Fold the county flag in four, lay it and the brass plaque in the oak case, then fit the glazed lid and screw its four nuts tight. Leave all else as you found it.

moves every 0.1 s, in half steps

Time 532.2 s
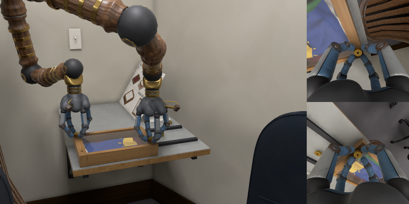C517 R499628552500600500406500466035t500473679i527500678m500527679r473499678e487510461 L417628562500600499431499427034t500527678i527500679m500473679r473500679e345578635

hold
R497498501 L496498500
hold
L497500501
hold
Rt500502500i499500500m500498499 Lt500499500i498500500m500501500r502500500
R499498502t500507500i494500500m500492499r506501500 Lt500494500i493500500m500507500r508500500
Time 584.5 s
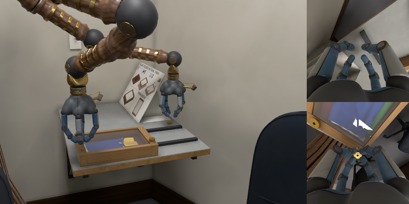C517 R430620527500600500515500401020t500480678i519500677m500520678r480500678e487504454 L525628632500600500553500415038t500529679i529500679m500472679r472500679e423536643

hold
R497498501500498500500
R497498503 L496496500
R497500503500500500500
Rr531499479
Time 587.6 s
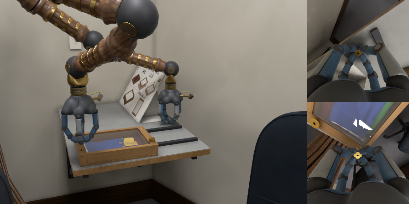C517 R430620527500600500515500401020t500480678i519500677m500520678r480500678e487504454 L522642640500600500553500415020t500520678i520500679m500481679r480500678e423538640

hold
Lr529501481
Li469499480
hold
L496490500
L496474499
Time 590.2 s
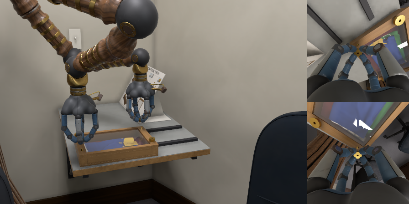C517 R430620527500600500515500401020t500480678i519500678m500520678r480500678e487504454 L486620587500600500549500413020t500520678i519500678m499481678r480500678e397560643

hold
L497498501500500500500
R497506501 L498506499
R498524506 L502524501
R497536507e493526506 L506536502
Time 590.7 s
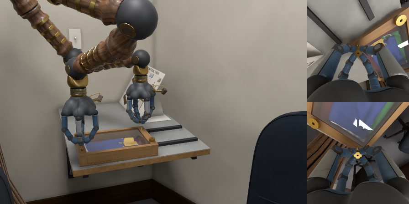C517 R430622527500600500515500401020t500480678i519500678m500520678r480500678e487505455 L486622587500600500548500412020t500520678i519500678m499481678r480500678e397560642

R498530506 L504530501
R499518502 L500518500
R497512501 L497512501
R497508501 L497508501
R497504501 L497504501
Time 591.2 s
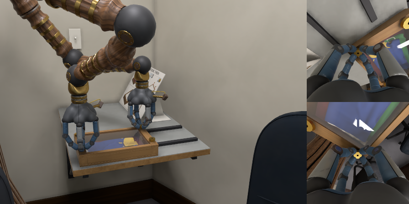C517 R430629528500600500515500401020t500480678i519500678m500520678r480500678e486509456 L487629587500600500548500412020t500520678i519500678m499481678r480500678e397561640

hold
hold
R497500501500548500500e467540451 L498500499500546500500e518480522
R498500499500598500500 L498500499500594500500
R498500499501616498500e407592401 L498500499500610500500t500480488i471501481m501530481e533456542
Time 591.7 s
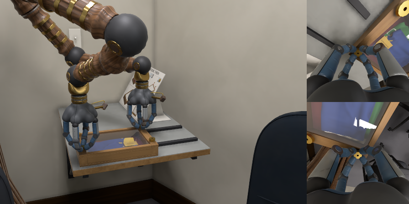C517 R430629528499600500491500400020t500481678i519500678m500520678r480500678e478517446 L487629587500600500526500404020t500520678i519499678m499481678r480500678e399557644

R498500499501616498500e393596415 L500500500500610500500
R497500501500612500500e390590429 L499500502498608499500
R497500501498610499500e388586445 L499500502497606501500
R496500500499610497500 L499500502499606502500
R496502500499608497500e382578468 L500500500500606500500e533454521
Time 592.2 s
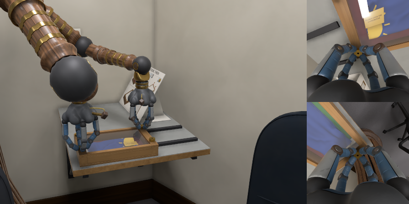C517 R430629528500600500404500471020t500480678i519500678m500520678r480500678e448541427 L487629587500600500424500435020t500520678i519500678m500481678r480500678e408545654

R496500500500608500500 L498500499498606499500
R496500500500608500500e379570491 L498500499500606500500e532454518
R497500501498608499500t499520488r531499479 L500500500499604502500
R497500501498606499500t499520488e388558513 L500500500499600502500e531456509
R497502501498602499500t499520488 L500500500500598500500
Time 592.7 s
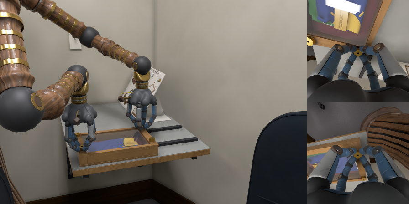C517 R430629528500600501420500560020t500481678i519500678m500520678r480500678e416559424 L487629587500600500402500519019t500520678i519501678m500481678r480500678e416533659

R497500501498598499500t499520488r531498479 L498500499500594500500e526460505
R497500501498594499500t499520488e446526518 L498500499500592500500
R497500501500594500500e484510509 L498500499500592500500
R497500501500594500500e500504504 L498500499499592502500
R497500501500596500500e500502504 L498500499499592502500
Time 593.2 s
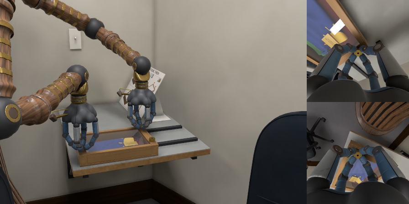C517 R429629528500600500509500600020t500480678i519500678m501520678r480500678e403564427 L487629587500600500461500592020t500520678i519501678m500481678r480500678e422522660

R497500501500596500500e500502504 L498500499500592500500
R497500501500596500500e500502504 L497500501498592499500i470499481m499529481r530501481
R497500501500594500500e500502504 L498500499498590499500
R497500501500594500500e500502504 L498500499500590500500
R497500501500596500500e501502503 L498500499500592500500
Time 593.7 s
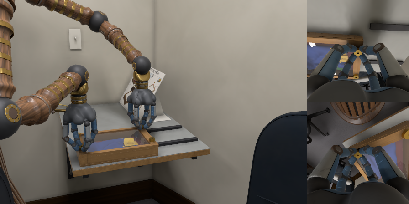C517 R430629528500600500584500554020t500481678i519500678m501520678r480500678e403564428 L487629587500600500545500589020t500520678i519500678m500481678r480500678e427513660

R497500501500596500500t499520488e501502503 L498500499500592500500
R497500501500596500500e499500502 L498500499500592500500
R497500501502596501500t499520488i473502483e499500502 L498500499500592500500
R497500501502594501500t499520488e500502500 L498500499500592500500
R497500501500594500500t499520488e501502503 L498500499500592500500
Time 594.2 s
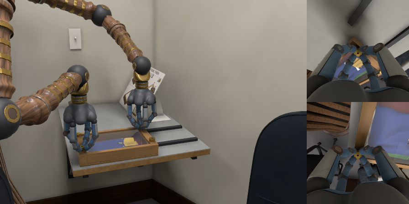C517 R430629528500600500594500467020t500481678i519500678m501520678r480500678e403564428 L487629587500600501598500522020t500520678i519500679m500481678r480500678e431506658

R497500501500596500500t499520488e501500503 L498500499500590500500e518470487
R497500501500594500500t499520488e502500501 L497500501498590499500e518470487
R498500499500592500500t499520488r531497479e502500501 L498500499498590499500
R498500499500580500500t499520488e506500500 L498500499500576500500
R497496501500546500500t499520488e513496499 L498494499500542500500
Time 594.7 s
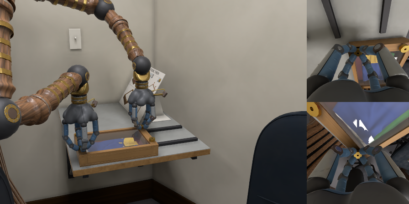C517 R430629528499600500542500409020t500481678i519500678m501520678r480500678e403564428 L487629587500600500586500448020t500520678i519500678m500481678r480500678e435499656

R497492501t499520488e518494498 L498492499500514500500
Re513496499
Rt499520488 L497492501
Rt499520488r531498479
Rt499520487
Rt499520487
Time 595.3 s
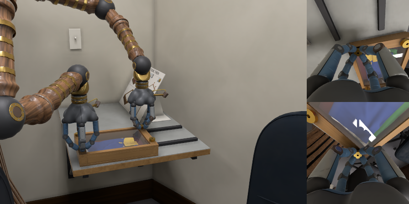C517 R430628528499600500531500405020t500480678i519500678m500520678r480500678e406563427 L487628587500600500579500438020t500520678i519500679m499481678r480501678e436498656

Rt499520487
R497498501t499520488 L497498501
hold
Rt499520488
Rt499520488
Rt499520488
R497498501t499520488 L497498501
Rt499520488
Rt499520488
Rt499520488
Rt499520488
Rt499520488
Rt499520488
Rt499520488
Rt499515492i479501488m498477487r524499486 Lt500484491i477500486m500523486r523501486
R497496501t500505497i492500496m499492496r509499496e511496500 L497496501500498500500t500495497i492500496m500508496r508500496
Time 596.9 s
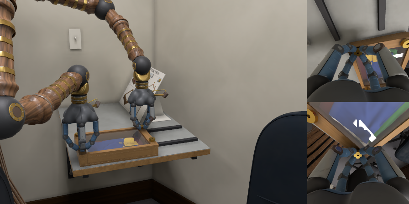C517 R430629528499600500531500405020t500481678i519500678m500520678r480500678e406563427 L487629587500600500579500438020t500520678i519500679m499481678r480501678e435498656

R497494501500498500500t500499500i501500500m500501500r499500500e522492498 L497492501t500501500i501500500m500499500r499500500
R497494501500496500500t500499500i501500500m500501500e527490495 L497494501500496500500t500501500m500499500r499500500
R497494501501490498500t500499499i501500499m500501499r499500499e532488495 L497494501500490500500t500501500i501500500m500499500r499500500e494510504
R498496499501458498500t500498499i501500499m500501499r498500499 L496496500500458500500t500502499i502500499m500499499r499500499e480540514
R498498499500424500500t500497499i503500499m500503499r497500499 L496498500500422500500t500504499i506500499m500495499r496500499
